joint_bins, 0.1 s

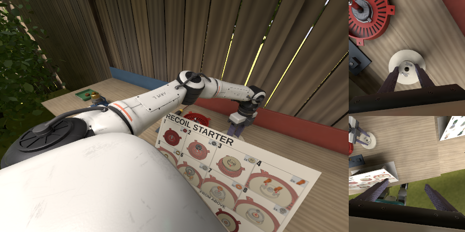R joints 138 29 -108 89 -50 98 -123, 418 -138 363, 0 0 -100, 0 -100 0, 128. L joints 90 18 -112 43 -73 77 103, 621 222 28, -2 0 -100, 98 -18 -2, 57. Torso joints 378. Base. Head 54 39. Camera 120 69 518, 45 63 -63, 81 -59 0

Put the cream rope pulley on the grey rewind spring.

128 128 128 128 128 128 128 255 130 129 128 129 128 130 128 101 128 128 128 128 128 128
